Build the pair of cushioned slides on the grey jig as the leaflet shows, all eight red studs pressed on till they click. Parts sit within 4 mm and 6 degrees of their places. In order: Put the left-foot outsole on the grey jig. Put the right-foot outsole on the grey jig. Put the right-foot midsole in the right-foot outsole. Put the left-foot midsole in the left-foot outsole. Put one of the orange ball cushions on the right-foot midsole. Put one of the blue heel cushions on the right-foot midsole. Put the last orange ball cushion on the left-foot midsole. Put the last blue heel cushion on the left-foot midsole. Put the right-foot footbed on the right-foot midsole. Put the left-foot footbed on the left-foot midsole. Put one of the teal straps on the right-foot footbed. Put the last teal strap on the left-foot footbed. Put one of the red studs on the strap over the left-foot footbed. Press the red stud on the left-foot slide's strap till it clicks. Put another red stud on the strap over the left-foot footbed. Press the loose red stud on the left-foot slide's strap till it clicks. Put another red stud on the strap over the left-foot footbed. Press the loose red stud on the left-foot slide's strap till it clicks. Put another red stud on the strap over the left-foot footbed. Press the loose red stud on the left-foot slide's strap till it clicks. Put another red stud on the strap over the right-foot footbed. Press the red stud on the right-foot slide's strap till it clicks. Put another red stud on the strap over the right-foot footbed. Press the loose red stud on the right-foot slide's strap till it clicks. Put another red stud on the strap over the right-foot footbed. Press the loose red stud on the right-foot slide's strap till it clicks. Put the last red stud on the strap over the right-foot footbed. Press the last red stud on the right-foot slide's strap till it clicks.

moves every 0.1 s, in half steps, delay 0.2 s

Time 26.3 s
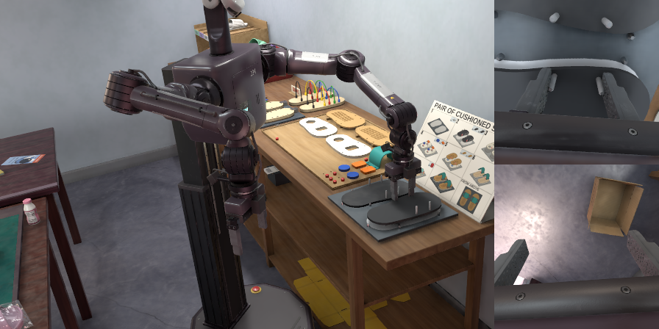C525 R481678517500600500551500586110e417585549 L605730637499600500594501534055e575628697

L499518504
hold
L498498502
hold
hold
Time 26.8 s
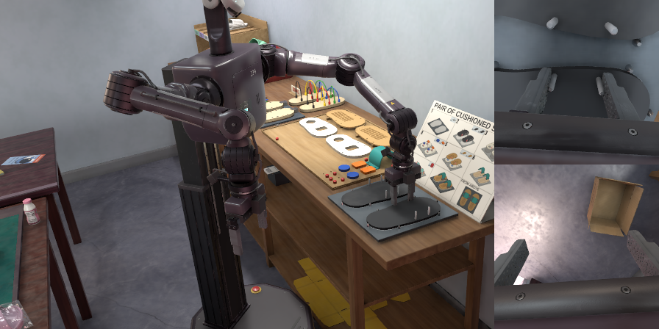C525 R481677517500600500551500586110e417585549 L605734637499600500594501534059e574630696

hold
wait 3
L499498506
hold
hold
hold
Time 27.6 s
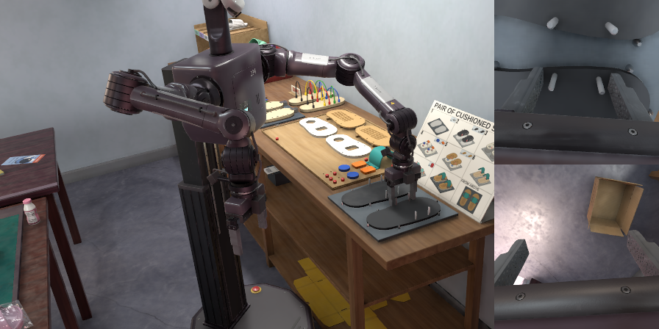C525 R481677517500600500551500586110e417585549 L605734638499600500594501534072e575630696

L498474502
L497452507500502500500
L493456534500510500500e510470535
L486472567500520500514e511470559
L483484600500532500500
